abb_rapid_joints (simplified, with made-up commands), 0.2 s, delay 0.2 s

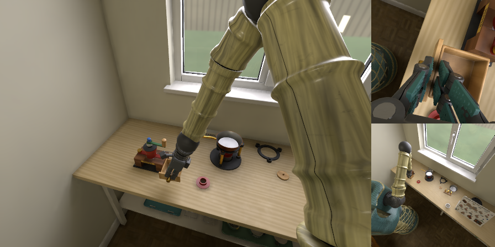R joints 134 3 16 122 47 -4 74, 632 -40 137, 14 31 -94, 92 -39 1, 12. Torso joints 769. Base. Camera 136 -16 783, 79 -15 -59, -18 -98 0
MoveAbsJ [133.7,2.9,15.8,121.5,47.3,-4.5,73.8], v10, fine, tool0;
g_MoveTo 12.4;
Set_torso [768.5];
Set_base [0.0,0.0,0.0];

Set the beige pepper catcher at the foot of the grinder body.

MoveAbsJ [127.3,-2.3,23.4,117.3,51.8,2.0,76.8], v300, fine, tool0;
g_MoveTo 7.5;
Set_base [-0.1,0.0,0.0];
